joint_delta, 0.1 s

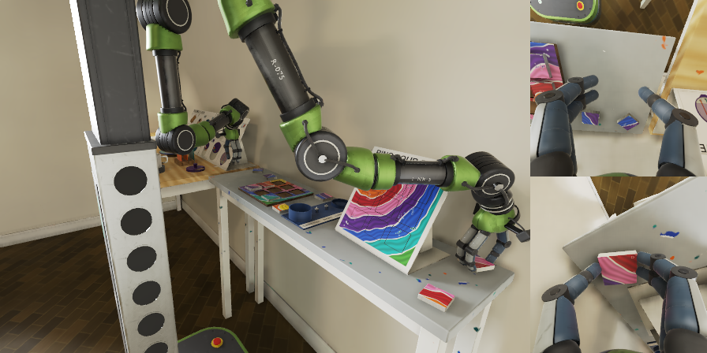R joints 37 20 69 16 -53 160, 557 -537 28, 1 6 -100, -94 35 1, 47, tips 0 -33 145, 12 32 147, -12 32 147. L joints 23 -6 115 -36 -91 -120, 393 419 108, 0 0 -100, 1 100 0, 56, tips 0 37 145, 12 -36 146, -12 -36 146. Torso joints 739. Base. Camera -198 -737 420, 53 79 -30, 83 -56 0

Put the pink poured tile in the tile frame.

R534460589563429407486t500509498i500492499m500492499 L500499501500500500499t500500500i500500500m500500500 B500500500
